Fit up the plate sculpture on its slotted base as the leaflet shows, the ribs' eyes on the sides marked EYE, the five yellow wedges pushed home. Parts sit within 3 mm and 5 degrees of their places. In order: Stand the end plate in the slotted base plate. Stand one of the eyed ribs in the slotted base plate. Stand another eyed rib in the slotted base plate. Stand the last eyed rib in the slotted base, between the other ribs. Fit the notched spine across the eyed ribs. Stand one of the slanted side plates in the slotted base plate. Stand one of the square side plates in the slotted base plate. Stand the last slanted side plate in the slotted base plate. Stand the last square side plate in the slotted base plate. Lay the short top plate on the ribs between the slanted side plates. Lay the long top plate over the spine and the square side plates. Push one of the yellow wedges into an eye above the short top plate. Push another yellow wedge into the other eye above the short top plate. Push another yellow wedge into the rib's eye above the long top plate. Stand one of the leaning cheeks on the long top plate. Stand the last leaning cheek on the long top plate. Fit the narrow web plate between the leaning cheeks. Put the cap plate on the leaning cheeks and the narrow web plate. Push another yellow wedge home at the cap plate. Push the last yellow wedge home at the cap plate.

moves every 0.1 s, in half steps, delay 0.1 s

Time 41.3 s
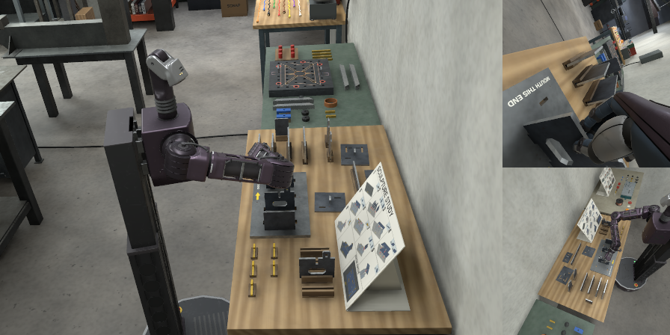C534 R502790667538592505502494600000t513534604i520546605m505546606r492534551l483532546e503730580

R499506503
R499508503
R498506501
hold
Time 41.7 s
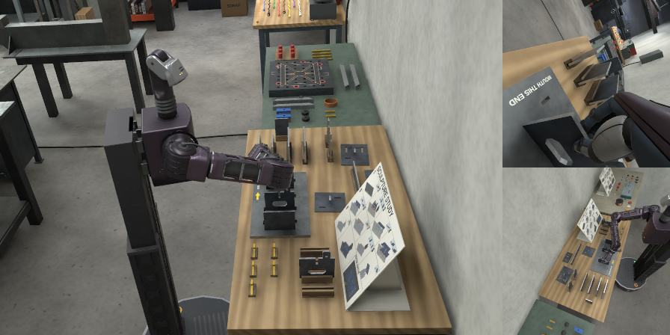C534 R502791667538592505502494600000t512534604i520546605m505546606r492534551l483532546e503731580

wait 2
Rt503524489i498488495m499488494
Rt501500500i500499500m500499500
Rt500498500i500502500m501502500
Rt500497500i500504500m501504500
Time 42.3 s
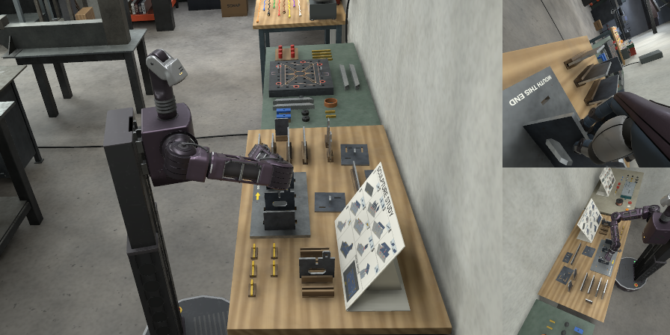C534 R502791667538592505502494600003t512531605i521547606m504547606r492534551l483532546e503731580

R497502499t500491499i499510499m500510499r500500501l500500501
R497496499t501490499i499511499m500510499r500500502l500500503
R497478499t500493500i499506500m501506499r500500503
R499454498t500498501i500501501m501501500r500500502l500500502
